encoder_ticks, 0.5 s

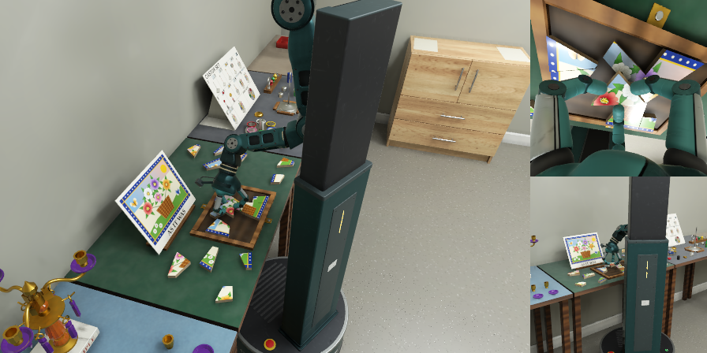R joints -36 -19 92 41 -65 93, 191 161 41, 0 -1 -100, 30 -95 1, 37, tips 0 -27 137, 23 13 136, -23 13 136. Torso joints 834. Base. Camera -591 751 952, 56 -55 -62, -69 -72 2
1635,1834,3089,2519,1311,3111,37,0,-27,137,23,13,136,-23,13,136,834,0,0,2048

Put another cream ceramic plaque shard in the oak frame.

1552,1843,3067,2527,1380,3163,22,0,-18,132,13,7,130,-13,7,131,834,0,0,2048
